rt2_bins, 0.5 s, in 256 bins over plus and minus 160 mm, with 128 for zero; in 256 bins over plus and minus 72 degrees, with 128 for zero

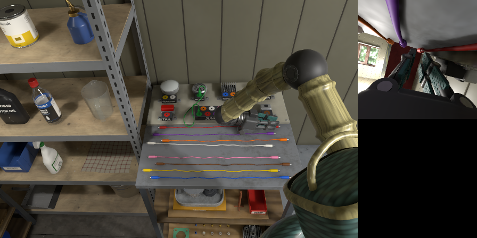R 718 -202 857, -15 -94 -31, 99 -15 -1, 19. Base. Camera -71 274 1845, 68 -5 -73, -17 -98 -9

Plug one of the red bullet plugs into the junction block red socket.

0 128 126 122 128 128 128 211 128 128 128
